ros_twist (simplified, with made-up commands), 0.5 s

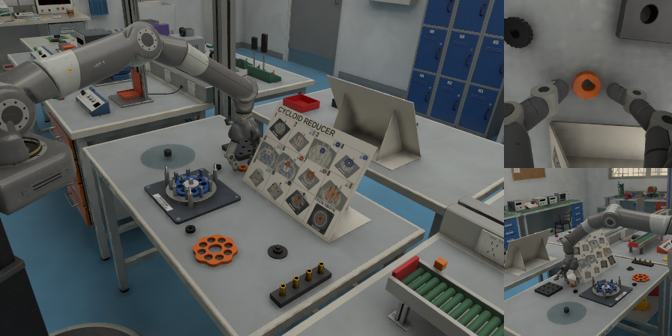R 748 -214 30, 0 0 -100, 92 -39 0, 44, tips 0 -35 176, 30 121 161, 0 33 178, -30 116 165. Base. Camera -371 -853 722, 77 41 -48, 48 -88 2

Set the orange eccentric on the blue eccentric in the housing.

twist: {linear: {x: 0.000, y: -0.001, z: -0.014}, angular: {x: 0.00, y: 0.00, z: 0.00}}
gripper: {position: 0.035}
thumb: {thumb_x: 0.000, thumb_y: 0.010, thumb_z: -0.001}
index: {index_x: 0.000, index_y: 0.006, index_z: -0.003}
middle: {middle_x: 0.000, middle_y: -0.011, middle_z: 0.000}
ring: {ring_x: 0.000, ring_y: 0.007, ring_z: -0.006}
cmd_vel: {linear: {x: 0.000, y: 0.000}, angular: {z: 0.000}}
